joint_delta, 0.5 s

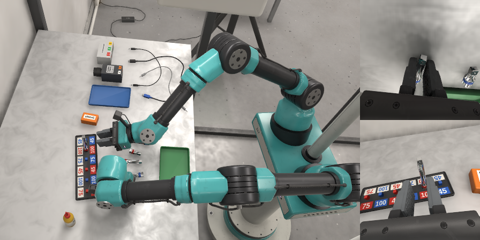R joints -16 57 82 40 -39 132, 844 -71 91, 95 -5 -29, -4 -100 2, 23. L joints -3 67 46 157 -86 -5, 754 130 18, -28 9 -95, -28 -96 0, 15. Camera 786 554 1092, -20 -56 -81, -98 15 13

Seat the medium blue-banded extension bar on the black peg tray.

R504493507495508492500 L500500500500500500485
